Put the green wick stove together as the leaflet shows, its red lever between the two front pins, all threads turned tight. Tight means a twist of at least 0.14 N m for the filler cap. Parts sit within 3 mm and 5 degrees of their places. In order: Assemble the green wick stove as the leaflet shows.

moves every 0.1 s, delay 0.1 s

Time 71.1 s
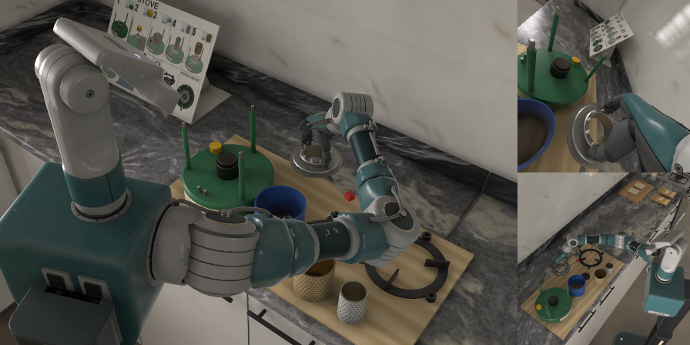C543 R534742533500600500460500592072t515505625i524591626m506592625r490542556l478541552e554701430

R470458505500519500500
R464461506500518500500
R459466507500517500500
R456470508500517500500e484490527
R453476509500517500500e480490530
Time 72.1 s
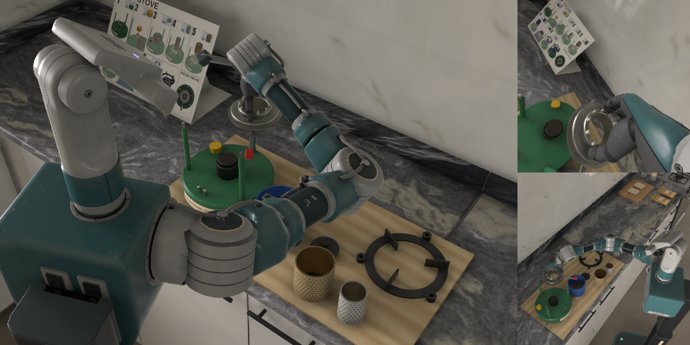C543 R495714541500600501522499598072t515505625i524591626m506592625r490543556l478542551e538692453

R472524504500519500500
R479529503500519500500
R484536502500519500500
R487541502500518500500e477515505
R491543500500516499500
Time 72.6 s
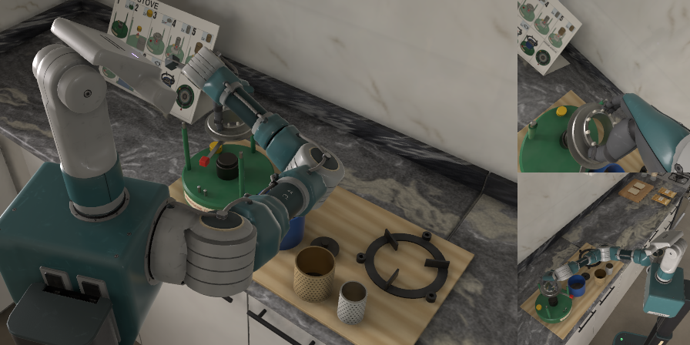C543 R481730543500600500556500583072t515505625i524591626m506592625r490543556l478542551e521700461

R495538500500513499500
R497528499500509500500
R499517499500505500500
R499508499501503500500
R499503499
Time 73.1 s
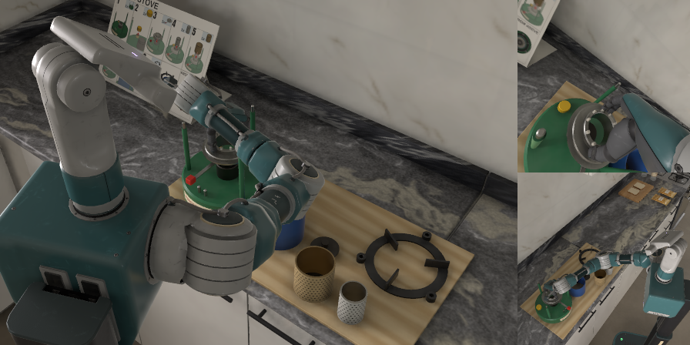C543 R480744544500600500570500572072t515505625i524591626m506592625r490543556l478542551e515705461

R498500499
hold
hold
R497506500499499499500
R496513500499498499500
R496515500
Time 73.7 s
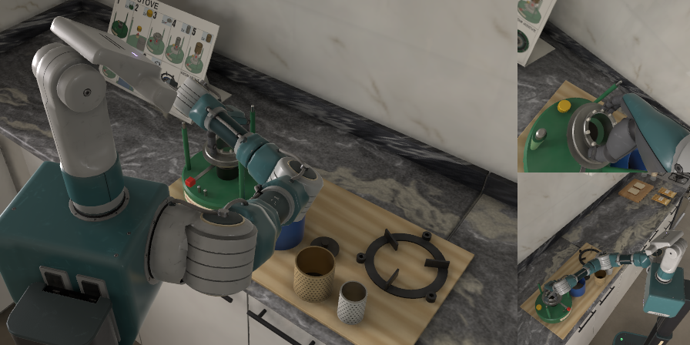C543 R480746544500600500570499571072t515505625i524591626m506592625r490543556l478542551e515706461

R498512499
R498511499
R498511499
R498511499
R499511499
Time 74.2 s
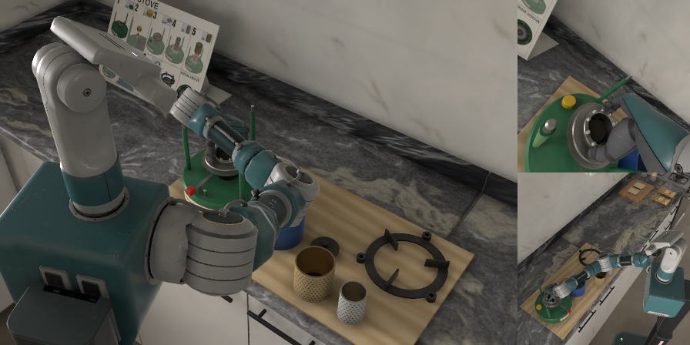C543 R479754544501600500569500572072t515505625i524591626m506592625r490543556l478542551e513709460

R499511499
R499510499e499501500
R499510499
R500509499
R499506499
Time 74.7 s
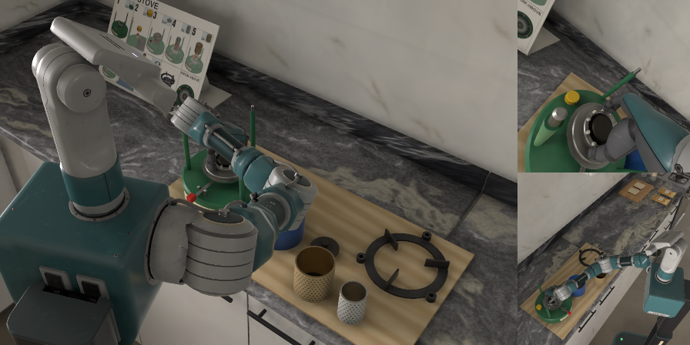C543 R479760544501600500569500572072t515505625i524591626m506592625r490543556l478542551e513711459

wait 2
R498501499t501522498i498491500m500488499
Rt500507500i499497500m500496500
Rt500499500i500501500m500501500
Rt500499500i501501500m500501500
Rt500498500i500502500m500502500
R499500499t500498500i500502500m500502500
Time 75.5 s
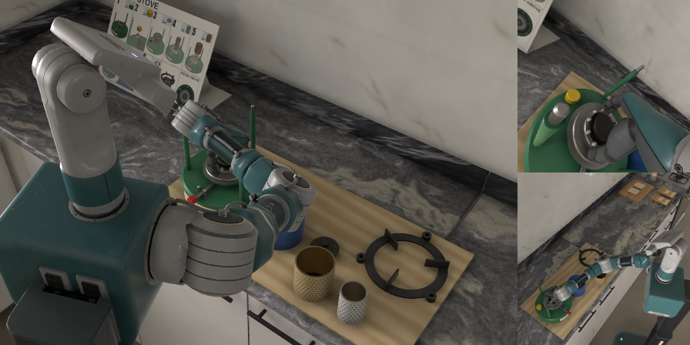C543 R479761544501600500569500572076t515503625i524593626m506594625r490543556l478542551e512711459

Rt500493500i500506500m500505500r500499501l500499501
Rt500490500m500506500r500499502l500500503
Ri500505500m500504500r500498506l500499504
Rt500497500i499501500r500499504l501498506
R499497499r500499507
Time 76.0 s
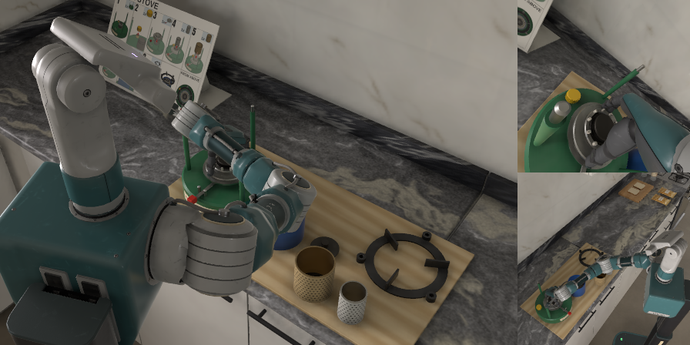C543 R479761544501600500569500572093t515492624i524601626m506600625r490541561l478541555e512711459

R499488499l500499502
R499477499500499500500r500499504l500500502
R499466499499493499500
R498459499499487498500
R498455499499483498500e517478504
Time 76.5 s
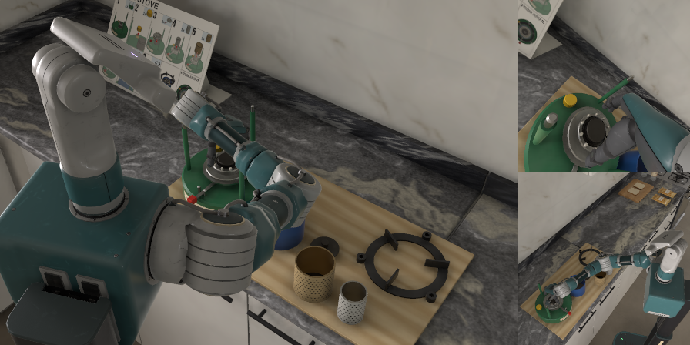C543 R479749544502600499562499578092t515493625i524600626m506600625r490540566l478540559e516707460

R498454499498481498500e517476504
R499455498498481498500l501499501e516477503
R500457496499481498500e517480500
R505463490499481498500
R509469484499481498500
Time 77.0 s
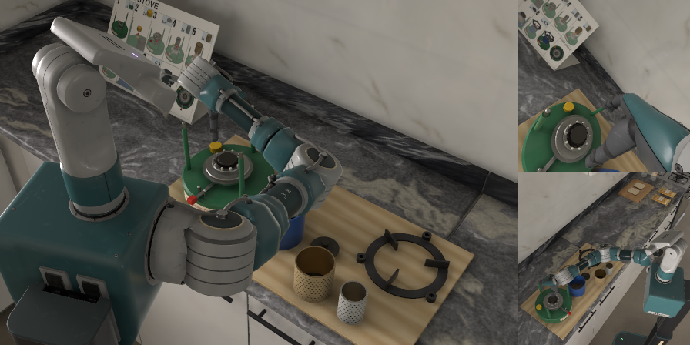C543 R480727542506600499533499594092t515493625i524600626m506600625r490540566l479539560e526696460

R513479479499481498500t500503501i500499500m501498500l500500499
R515485476499480498500t500501500m501499500l500501500
R515493475499480498500t500503501m500498500
R514497476500481498500t500509502i500497501m500495500r500501498l500501498
R515500475500481498500t501500500i500501500m499500500r500501500l500499500
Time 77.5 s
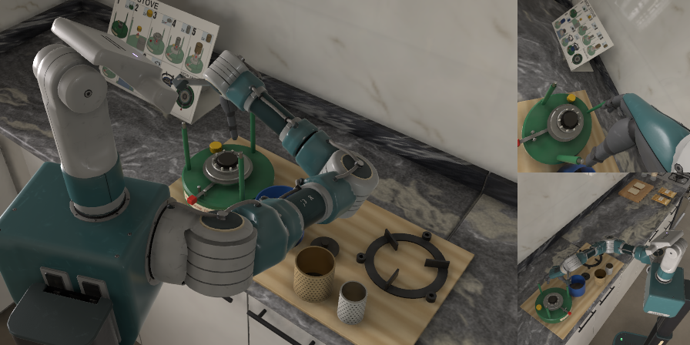C543 R488720531510600501499499600086t515497626i523599626m506598625r490540565l479540559e541694450

R517502473499481498500t500504501i500498500m500497500r500500499l500500499
R519505470499481498500t500494498i500501499m500502500r500500501l500499501
R521507468500481498500t500497500i500501500m500498500e530497461
R522510465500481498500t500507501i500497501m500495500r500500499l501500499
R524511463500481498500t500501499i500498500m501500500r500500501l501500500
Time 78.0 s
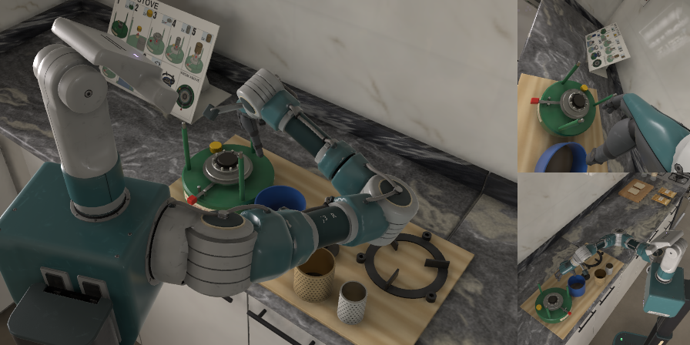C543 R498722518513599505469499595087t515496625i524599626m506596625r490540565l478539559e553694436

R524512462500481498500t500503500m500499500r499500500
R524512463501480498500t500494498i500503499m500502500r500500501l500500501
R524512463501480498500t500497500
R524512463500481498500t500505500i500498500m500496500r500500499l500500499
R524512463500481499500t500501500i500499500m500501500r500500501l500500501
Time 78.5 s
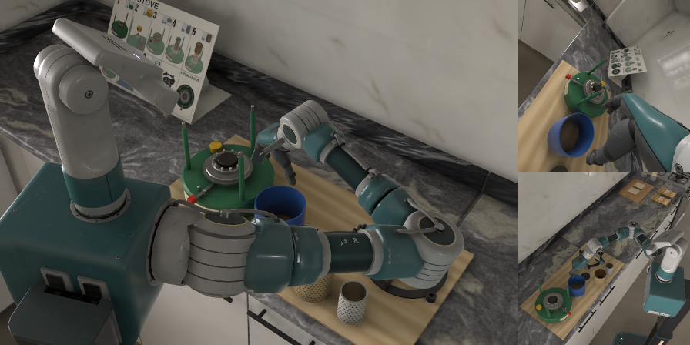C543 R511728499514598511438499579085t515497625i523598626m506595625r490540566l479539559e565691411

R524513463501481499500m500499500r500500501l500500501
R524513463501480499500t500508501i500496501m500495500r500500499l500501499
R524512462501480498500t500500499i500497500m500499500r499500500l501500500
R525512463501480499500t500505500i500498500m500498500r500500499l500500499
R525512463501480499500t500495499i500503499m500503500r500500501l500500501
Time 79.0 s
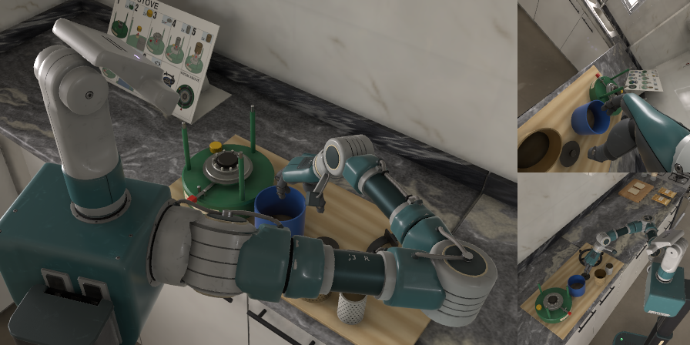C543 R526735479511598519414500550075t515503625i523593626m506592625r490540566l479539559e570680384

R524512465501481499500t500499500i500503500m500501500
R522512466502481499500t500498500i500500499
R520513468502480500500t500501500i500499500m500498500
R519513470501480500500t500508500i500496500m500495499r500500498l501500498
R518513473501480499500t500500499m500499500r500500499l501500500
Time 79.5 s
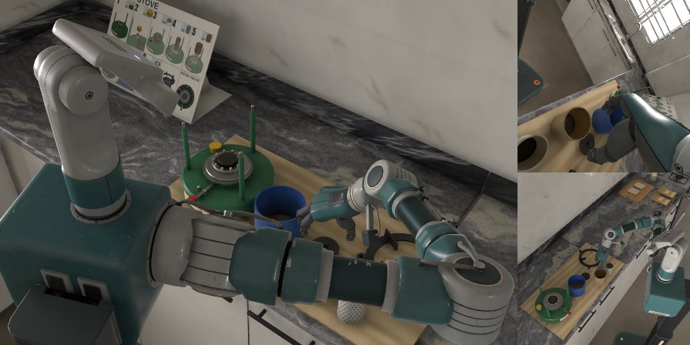C543 R538742462504597524402499518075t515503625i523594626m506591625r490540566l478539559e569671373

R517513475502480499500t500504500i500496500m500497500l500500499
R517515475502481500500t500497500i500499500m500502501r500500501l500500501
R517518475501483500500i500499500m500501500
R516522476501484500500
R514525478501486500500
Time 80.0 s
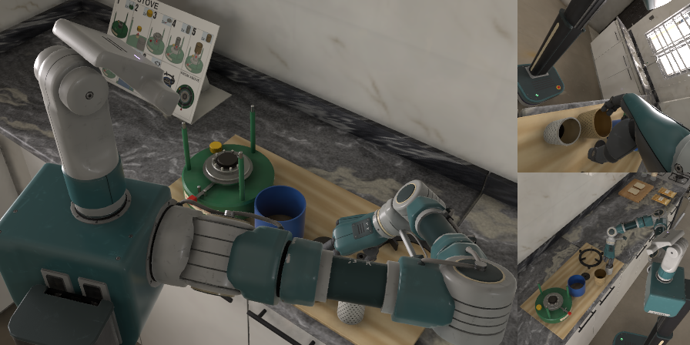C543 R547751450496596528401500487073t515503625i523591626m506591625r490540566l479539560e569669371

R508522486501490500500
R503515494501494499500
R499507498500497499500
R499503499
R499500499500499500500
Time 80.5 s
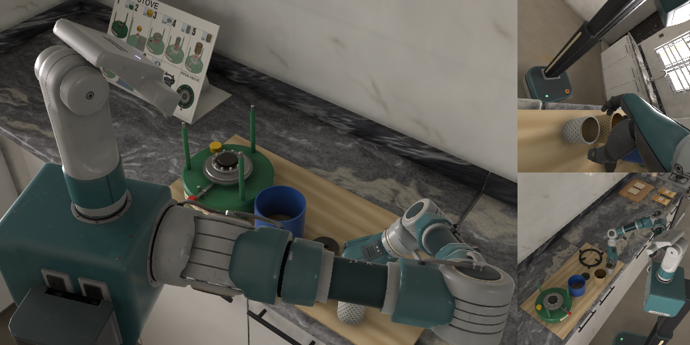C543 R550758446493596528403500476073t515503625i523591626m506591625r490540566l479539560e569672372

R499500499
hold
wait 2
R499507500500501500500
R499515500
R499522499
